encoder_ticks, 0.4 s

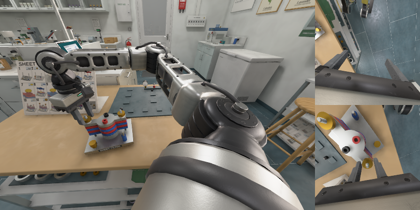R joints 103 46 -95 97 -81 93 -146, 465 -212 931, 0 0 -100, -28 96 0, 36. L joints 137 40 -100 82 124 -115 46, 407 224 1171, 0 0 -100, 0 100 0, 110. Torso joints 321. Base. Head -62 36. Camera 81 -77 1210, 38 -71 -59, -88 -47 0
3218,2570,963,3146,1129,3101,391,36,3608,2500,906,2976,3460,743,2571,110,321,0,0,2048,1342,2458

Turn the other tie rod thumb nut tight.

3207,2570,976,3144,1123,3108,211,36,3608,2500,906,2976,3460,743,2571,110,321,0,0,2048,1343,2458
